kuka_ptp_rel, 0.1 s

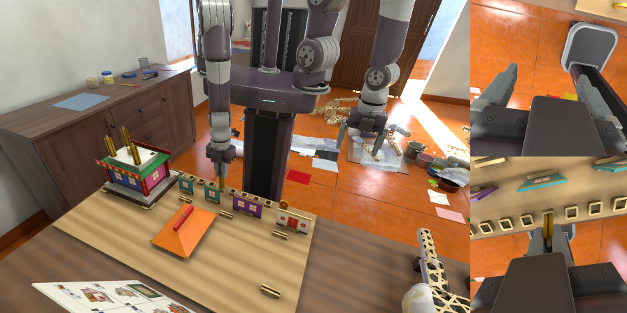R joints -32 32 57 91 0 0 32, 296 -41 829, 0 0 -100, -1 -100 0, 15. L joints 61 -1 46 126 1 8 -62, 165 376 983, 1 1 -100, 0 -100 -1, 94. Torso joints 800. Base. Camera 893 280 1384, -75 -33 -58, -41 91 1

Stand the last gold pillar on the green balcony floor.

R: PTP_REL {A1 0.21, A2 -2.45, A3 -0.34, A4 1.93, A5 -0.53, A6 0.85, A7 0.32}
R: GRIP(0.3)
L: PTP_REL {A1 0.03, A2 -0.03, A3 0.00, A4 0.03, A5 0.04, A6 0.00, A7 -0.06}
